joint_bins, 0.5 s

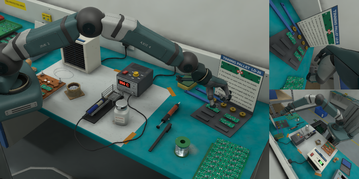R joints 31 58 62 12 -45, 727 -410 120, 4 -52 -85, 100 7 0, 15, tips 18 26 107, 17 68 107, 6 44 74. Torso joints 574. Base. Camera -38 -1094 917, 39 70 -60, 87 -49 0

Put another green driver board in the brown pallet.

128 128 127 128 128 38 128 128 128 128 128 128 128 128 128 128 165 128 125
